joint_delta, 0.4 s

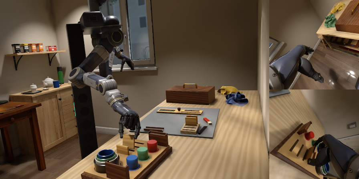R joints -14 -47 82 87 48 -36 -30, 1 -664 87, -21 -29 -93, 64 -76 9, 33, tips 15 13 125, 16 78 125, 6 45 63, -10 42 56, -22 42 51. L joints 39 7 6 141 19 -114 -18, 305 334 265, 0 0 -100, -97 -25 0, 96, tips 15 12 123, 21 -106 124, 4 -106 125, -13 -107 122, -28 -104 102. Torso joints 687. Base. Camera -220 -1501 432, 29 94 -18, 95 -31 -9

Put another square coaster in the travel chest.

R508505491500500504498485t502525496i502476495m500500501r500500500l501500500 B500500500
